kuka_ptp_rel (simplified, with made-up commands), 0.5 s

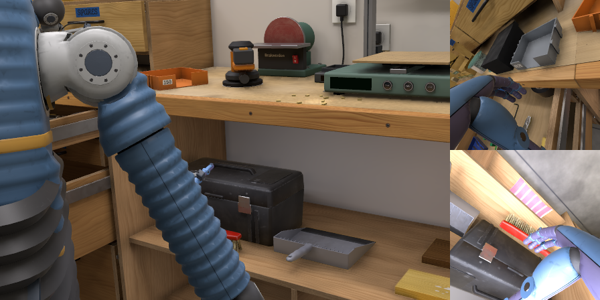R joints -5 24 4 131 -8 -83 -119, 544 -514 225, 67 -73 -12, 6 22 -97, 116, tips 15 -27 139, 23 111 142, 6 111 142, -11 112 137. L joints 99 14 -78 101 55 -98 81, 716 -144 540, 0 0 -100, -100 0 0, 116, tips 15 27 139, 23 -111 142, 6 -111 142, -10 -112 137. Torso joints 234. Camera -981 -258 748, 95 -20 -26, -22 -98 -5

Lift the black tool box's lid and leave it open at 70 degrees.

R: PTP_REL {A1 7.52, A2 -2.82, A3 -7.90, A4 -3.56, A5 -15.93, A6 -9.01, A7 -3.15}
L: PTP_REL {A1 -0.01, A2 -0.03, A3 -0.03, A4 0.05, A5 -0.03, A6 -0.06, A7 0.08}
